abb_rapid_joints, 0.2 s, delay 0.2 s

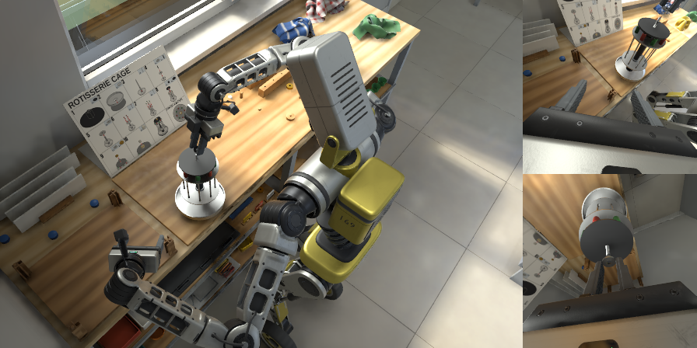R joints 116 -7 -94 72 -62 73 -2, 398 176 306, 5 30 -95, -99 17 0, 23. L joints -45 59 71 103 122 -88 122, 312 460 252, 53 -62 -57, -76 -65 0, 80. Torso joints 407. Base. Camera -197 695 1276, 33 -48 -81, -76 -64 7
T_ROB_R: MoveAbsJ [116.2,-7.0,-94.1,72.4,-62.3,73.3,-1.8], vmax, fine, tool0;
T_ROB_R: g_MoveTo 22.7;
T_ROB_L: MoveAbsJ [-45.4,58.9,71.2,102.6,121.6,-87.6,121.8], vmax, fine, tool0;
T_ROB_L: g_MoveTo 80.0;
Set_torso [407.4];
Set_base [0.0,0.0,0.0];

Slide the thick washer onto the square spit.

T_ROB_R: MoveAbsJ [115.1,-7.6,-94.9,72.3,-63.2,72.0,-1.6], vmax, fine, tool0;
T_ROB_R: g_MoveTo 0.0;
